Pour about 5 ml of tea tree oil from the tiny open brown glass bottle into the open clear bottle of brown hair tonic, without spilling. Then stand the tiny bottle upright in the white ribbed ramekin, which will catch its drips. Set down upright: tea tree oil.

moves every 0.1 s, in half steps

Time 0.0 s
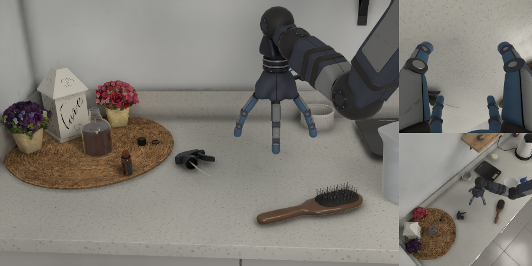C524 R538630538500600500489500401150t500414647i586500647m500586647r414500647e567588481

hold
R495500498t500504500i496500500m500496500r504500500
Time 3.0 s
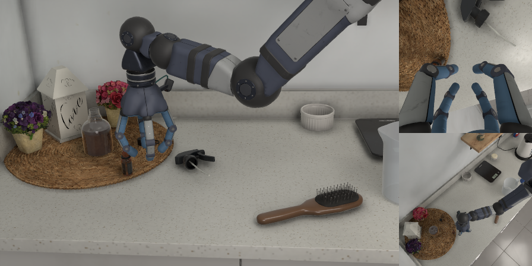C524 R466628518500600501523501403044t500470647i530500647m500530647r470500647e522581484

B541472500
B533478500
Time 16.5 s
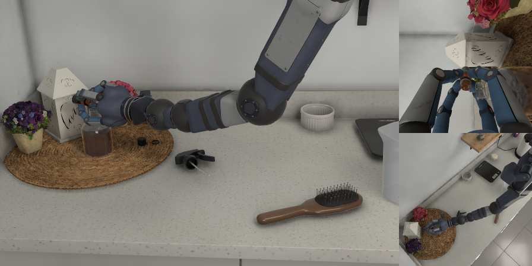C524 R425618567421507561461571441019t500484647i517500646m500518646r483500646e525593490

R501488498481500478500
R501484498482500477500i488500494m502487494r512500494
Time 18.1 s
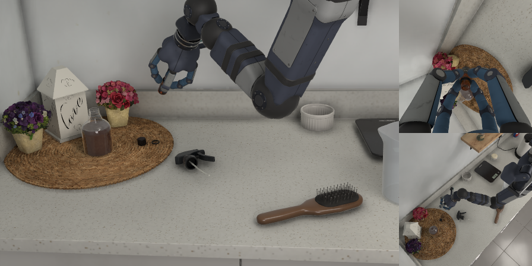C524 R477610575465581548477542412019t500484647i517500646m500518646r482500647e532593498

R600508520483520488500
R602508521483522488500
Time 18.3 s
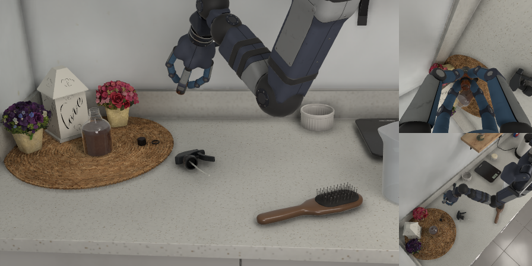C524 R488611577472585545472537412019t500484647i517500646m500518646r482500647e535592499

R600510520482522487500
R598510521481522489500
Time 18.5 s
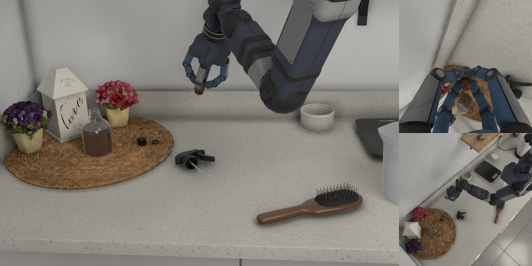C524 R497612579477588542468534412019t500484647i517500646m500518646r482500647e537592502

R599512520482524492500
R599514520482524492500
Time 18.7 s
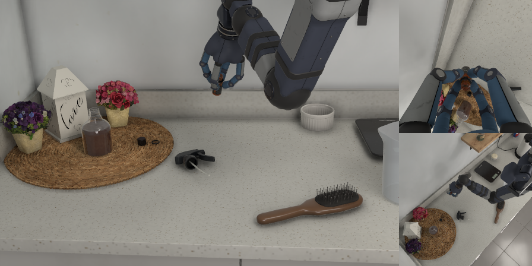C524 R508613581483591537461529413019t500484647i517500646m500518646r482500647e539591505

R599514520482522492500
R598514521482522492500
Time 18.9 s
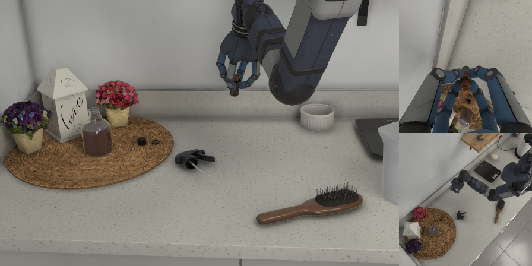C524 R521615584490595531453523415019t500484647i517500646m500518646r482500647e542590508

R597516517481524494500
R597514519482524496500
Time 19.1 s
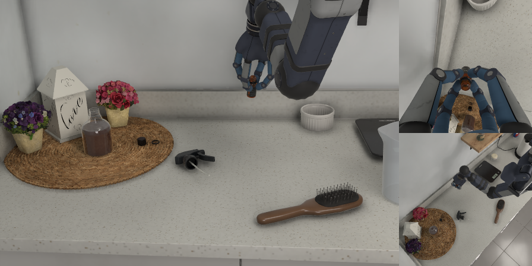C524 R532617585494597524445517418019t500484647i517500646m500518646r482500647e545589511

R597516517482522496500
R597516519482522496500
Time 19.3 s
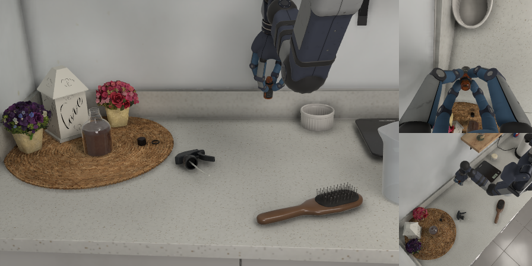C524 R543619587497598518439512422019t500484647i517500646m500518646r482500647e549587515

R597518519482522496500
R597518519484522497500
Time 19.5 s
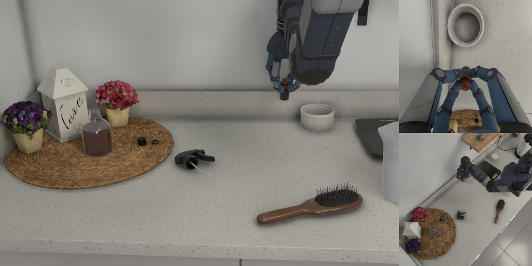C524 R551620589499599513434509425019t500484647i517500646m500518646r482500647e553584519

R591518516485522500500i488501494r513498493
R581518514487518501500
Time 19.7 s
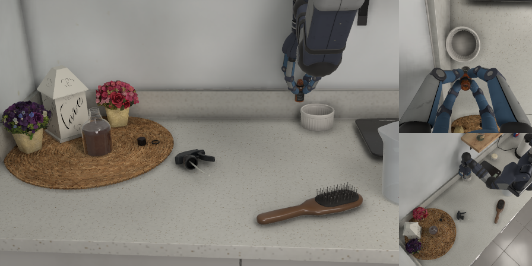C524 R563623591499600505427503432019t500484647i517500646m500518646r483500646e558581523

R567516512489514500500
R551516509494512499500
